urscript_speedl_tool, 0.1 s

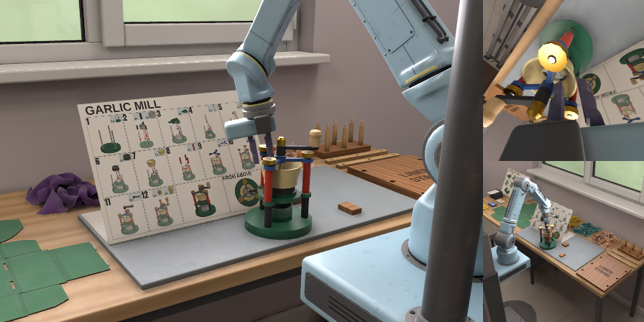R 60 317 1100, 21 98 0, -98 21 -6, 20. Base. Camera 1252, 0 29 96, 100 -1 0

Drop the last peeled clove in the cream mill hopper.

speedl(in_tool([0.000, 0.000, 0.000, 0.00, 0.00, 0.00]), a=5)
rq_move(155)
set_base([0.000, 0.000, 0.00])
